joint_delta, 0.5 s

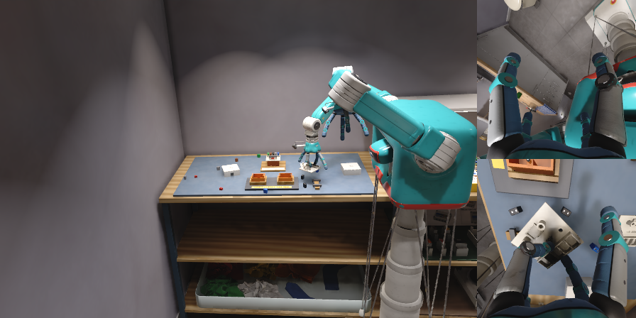R joints 69 92 -94 117 -92 60 -10, 352 -436 99, -1 0 -100, -65 -76 1, 19, tips 0 -13 122, 82 0 119, 0 19 123, -83 0 118. L joints 125 27 -74 100 -50 115 9, 272 59 425, 1 50 -87, -1 -87 -50, 126, tips 0 73 123, 73 0 123, 0 -73 123, -73 0 123. Torso joints 536. Base. Camera 476 1368 864, 13 -92 -37, -99 -11 -7

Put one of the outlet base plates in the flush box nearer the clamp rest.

R522332546238576562017485t500510494i494500502m500485493r506500502 L500500500501500499501500 T501 B500500500
